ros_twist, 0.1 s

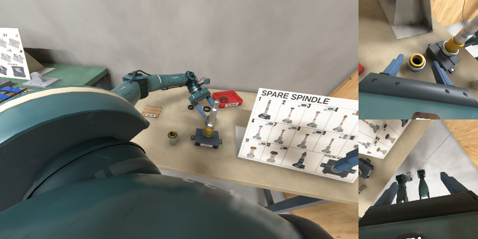R 387 -155 274, 0 0 -100, 0 -100 0, 110. L 527 287 77, -5 -82 -57, -100 7 0, 74. Base. Head 46 46. Camera 85 58 505, 48 50 -72, 72 -69 0

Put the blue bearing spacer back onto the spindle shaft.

right_twist: {linear: {x: 0.000, y: 0.000, z: 0.000}, angular: {x: 0.00, y: 0.00, z: 0.00}}
right_gripper: {position: 0.110}
left_twist: {linear: {x: 0.004, y: -0.004, z: -0.020}, angular: {x: 0.00, y: 0.00, z: 0.00}}
left_gripper: {position: 0.074}
cmd_vel: {linear: {x: 0.000, y: 0.000}, angular: {z: 0.00}}
head: {pan: 0.00, tilt: 0.00}
